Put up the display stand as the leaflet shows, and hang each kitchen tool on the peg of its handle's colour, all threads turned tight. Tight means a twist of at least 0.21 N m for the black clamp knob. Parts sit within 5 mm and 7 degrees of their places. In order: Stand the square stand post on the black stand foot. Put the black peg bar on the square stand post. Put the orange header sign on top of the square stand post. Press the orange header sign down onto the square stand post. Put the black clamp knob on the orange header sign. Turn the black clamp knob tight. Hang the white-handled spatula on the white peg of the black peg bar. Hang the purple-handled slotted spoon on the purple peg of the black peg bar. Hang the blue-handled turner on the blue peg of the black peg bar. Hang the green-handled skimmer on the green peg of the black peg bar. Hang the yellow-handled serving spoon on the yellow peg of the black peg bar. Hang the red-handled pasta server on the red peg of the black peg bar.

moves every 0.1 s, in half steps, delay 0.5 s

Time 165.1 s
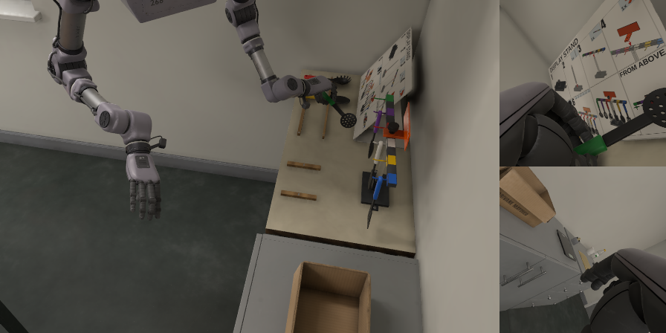C546 R429728438483585451552465422096t515488623i526605624m505606625r484606622l460602603e362683534 L573756585547584528421554471011t514466624i522440626m505440625r488458556l472460551e490682617

L518482464536544488500
L519482462537544486500
L519482462537544486500t507462480r500499499
L518482464537544486500
L518482464537542483500
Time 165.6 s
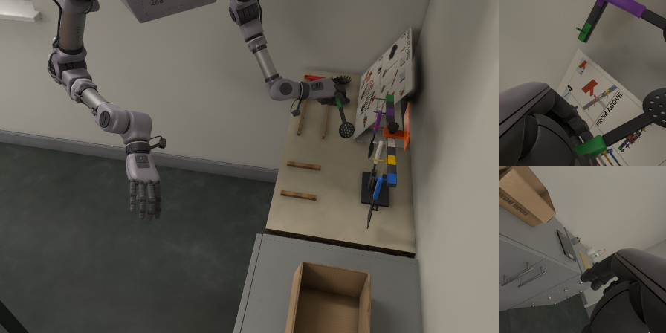C546 R429728438483585451552465422096t515488623i526605624m505606625r484606622l460602603e362683534 L579749574569566529427563527011t514466624i522440626m505440625r488458556l472460551e495680619

L518484464537542483500
L519484462537542483500
L519482462538542482500
L518482464539542480500
L518484464539542480500
